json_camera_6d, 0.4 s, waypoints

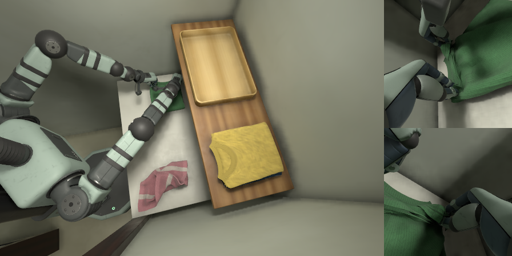R -92 -262 1063, -3 6 100, 28 -96 7, 1, tips 11 29 105, 18 41 105, 4 45 106, -11 38 102. L -219 -240 1045, -4 28 96, -85 49 -18, 0, tips 11 -32 105, 14 -44 106, 4 -44 106, -11 -38 103. Base. Camera 965, 10 -32 -94
{"right": {"position": [-0.092, -0.262, 1.063], "rotation": [-0.959, -0.282, -0.009, 0.281, -0.957, 0.068], "gripper": 0.001, "thumb": [0.011, 0.029, 0.105], "index": [0.018, 0.041, 0.105], "middle": [0.004, 0.045, 0.106], "ring": [-0.011, 0.038, 0.102]}, "left": {"position": [-0.219, -0.240, 1.045], "rotation": [0.519, 0.826, -0.220, -0.854, 0.489, -0.179], "gripper": 0.000, "thumb": [0.011, -0.032, 0.105], "index": [0.014, -0.044, 0.106], "middle": [0.004, -0.044, 0.106], "ring": [-0.011, -0.038, 0.103]}, "base": [0.000, 0.000, 0.000]}

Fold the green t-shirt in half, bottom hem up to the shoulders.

{"right": {"position": [-0.093, -0.262, 1.064], "rotation": [-0.959, -0.282, -0.009, 0.281, -0.957, 0.069], "gripper": 0.000, "thumb": [0.015, 0.053, 0.096], "index": [0.016, 0.029, 0.099], "middle": [0.004, 0.037, 0.102], "ring": [-0.011, 0.039, 0.102]}, "left": {"position": [-0.221, -0.241, 1.047], "rotation": [0.519, 0.826, -0.220, -0.854, 0.488, -0.180], "gripper": 0.000, "thumb": [0.015, -0.056, 0.095], "index": [0.016, -0.030, 0.100], "middle": [0.004, -0.037, 0.102], "ring": [-0.011, -0.038, 0.102]}, "base": [0.000, 0.000, 0.000]}
